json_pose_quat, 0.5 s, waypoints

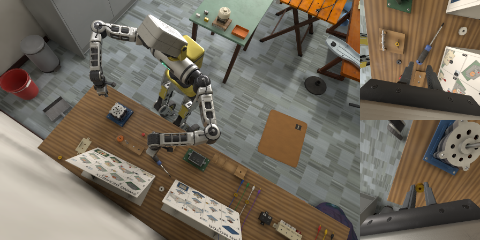R 446 -234 108, 0 0 -100, 60 80 0, 21. L 464 295 163, 0 0 -100, 97 25 0, 33. Base. Camera 600 582 1394, -27 -25 -93, -72 69 3
{"right": {"position": [0.446, -0.234, 0.108], "rotation": [0.002, -0.318, -0.948, 0.000], "gripper": 0.021}, "left": {"position": [0.464, 0.295, 0.163], "rotation": [0.001, 0.612, 0.791, 0.001], "gripper": 0.033}, "base": [0.000, 0.000, 0.000]}

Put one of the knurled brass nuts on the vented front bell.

{"right": {"position": [0.487, -0.164, 0.125], "rotation": [0.001, 0.024, -1.000, 0.000], "gripper": 0.000}}
